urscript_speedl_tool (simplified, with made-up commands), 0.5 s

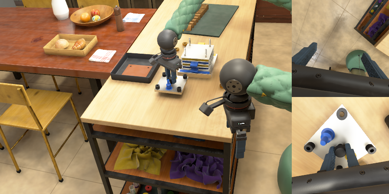R 10 861 1254, 0 100 0, -64 0 77, 25. L 165 666 648, 0 100 0, 0 0 100, 110. Base. Camera 927, -8 60 80, 99 13 0

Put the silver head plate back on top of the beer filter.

right: speedl(in_tool([-0.039, 0.008, -0.109, 0.00, 0.00, 0.00]), a=5)
right: rq_move(254)
left: speedl(in_tool([0.000, 0.000, 0.000, 0.00, 0.00, 0.00]), a=5)
left: rq_move(0)
set_base([0.000, 0.000, 0.000])
